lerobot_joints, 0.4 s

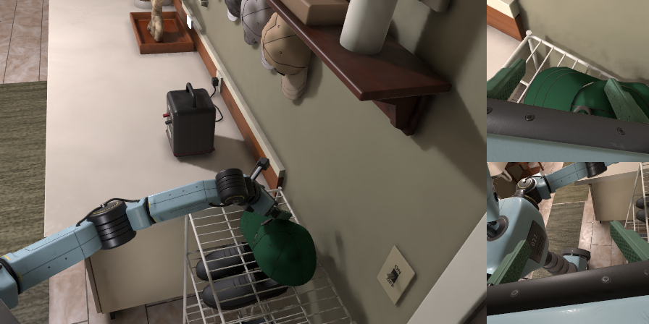R joints 101 37 -48 90 -37 91 -22, 331 -92 1336, -31 79 -52, 95 29 -12, 110. L joints 80 32 -49 53 -144 68 28, 735 409 1080, 72 23 -66, 30 -95 -1, 110. Torso joints 251. Camera 316 -304 1908, 31 70 -65, 94 -32 10
{"right_j1.pos": 100.7, "right_j2.pos": 37.1, "right_j3.pos": -47.5, "right_j4.pos": 90.4, "right_j5.pos": -36.7, "right_j6.pos": 90.8, "right_j7.pos": -21.9, "right_grip.pos": 100, "left_j1.pos": 80.2, "left_j2.pos": 32.1, "left_j3.pos": -48.7, "left_j4.pos": 52.5, "left_j5.pos": -143.7, "left_j6.pos": 68.4, "left_j7.pos": 28.5, "left_grip.pos": 100, "t1.pos": 250.6}

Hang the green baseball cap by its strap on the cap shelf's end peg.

{"right_j1.pos": 100.7, "right_j2.pos": 37.0, "right_j3.pos": -47.6, "right_j4.pos": 90.4, "right_j5.pos": -36.7, "right_j6.pos": 90.9, "right_j7.pos": -21.9, "right_grip.pos": 100, "left_j1.pos": 73.1, "left_j2.pos": 40.9, "left_j3.pos": -47.9, "left_j4.pos": 77.6, "left_j5.pos": -143.6, "left_j6.pos": 79.0, "left_j7.pos": 39.4, "left_grip.pos": 100, "t1.pos": 250.6}
